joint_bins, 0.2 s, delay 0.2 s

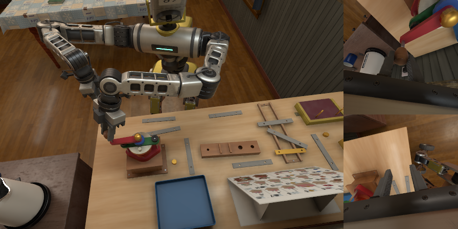R joints 121 64 -105 123 -72 93 127, 348 -249 223, 0 0 -100, -93 -36 0, 39. L joints 100 -1 -79 68 -100 84 -142, 528 -105 274, 36 -22 -91, 52 86 0, 28. Torso joints 384. Base. Camera 776 206 827, -55 -16 -82, -22 97 -4

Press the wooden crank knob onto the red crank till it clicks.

128 128 128 128 128 128 128 90 127 128 127 126 126 126 129 0 128 128 128 128
